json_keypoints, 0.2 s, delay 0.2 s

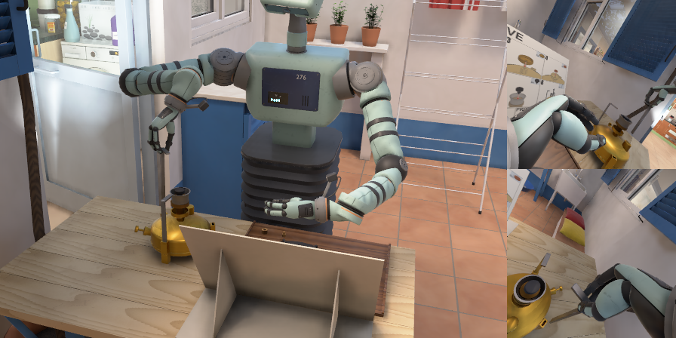R 465 -277 279, 0 0 -100, 83 -56 0, 7, tips 13 27 105, 17 48 105, 3 46 105. L 522 57 192, -46 -87 -20, -88 48 -5, 17, tips 13 -24 105, 18 -54 105, 3 -54 105. Base. Camera 1697 330 805, -89 -25 -39, -28 96 3
{"right": {"points": [464.9, -276.6, 399.3, 453.3, -269.0, 279.3, 476.0, -284.3, 279.3], "thumb": [13.5, 27.1, 104.6], "index": [17.5, 48.2, 105.5], "middle": [3.0, 46.1, 104.9]}, "left": {"points": [576.8, 161.4, 216.2, 505.6, 66.4, 191.1, 538.4, 48.6, 193.0], "thumb": [12.5, -24.2, 104.8], "index": [18.0, -54.2, 105.2], "middle": [3.1, -54.3, 104.8]}, "base": [0.0, 0.0, 0.000]}

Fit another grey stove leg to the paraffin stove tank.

{"right": {"points": [458.6, -283.2, 400.1, 449.8, -277.8, 280.1, 466.8, -288.4, 280.0], "thumb": [13.1, 36.4, 101.7], "index": [17.2, 43.9, 104.1], "middle": [3.6, 40.1, 101.8]}, "left": {"points": [576.7, 161.3, 216.3, 505.4, 66.3, 191.2, 538.4, 48.4, 193.1], "thumb": [12.6, -24.0, 104.8], "middle": [3.2, -53.4, 104.9]}, "base": [-0.1, 0.1, 0.000]}
